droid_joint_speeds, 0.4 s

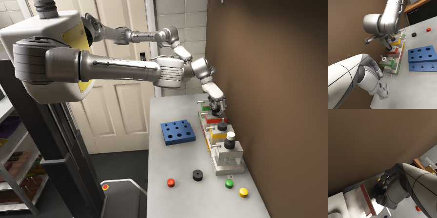R joints 79 1 -95 59 60 -93 138, 683 74 1002, 0 0 -100, 52 -85 0, 33, tips 15 26 134, 26 77 135, 6 75 135, -12 47 60. L joints 16 67 -20 122 71 -61 -3, 550 344 1099, 0 0 -100, -71 71 -1, 6, tips 17 -34 123, 18 -67 124, 7 -46 80, -11 -43 71. Torso joints 923. Base. Camera 431 -769 1615, -1 82 -57, 100 -3 -7

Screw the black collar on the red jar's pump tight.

[0.00, 0.00, 0.00, 0.01, 0.00, 0.00, 0.00, 0.66, -0.008, -0.101, 0.040, 0.006, 0.054, 0.015, -0.001, 0.048, 0.020, 0.000, 0.000, 0.000, 0.00, 0.00, 0.00, 0.00, 0.00, 0.00, 0.00, 0.94, 0.000, 0.000, 0.000, 0.000, 0.000, 0.000, 0.000, 0.000, 0.000, 0.000, 0.000, 0.000, 0.000, 0.000, 0.000, 0.000]
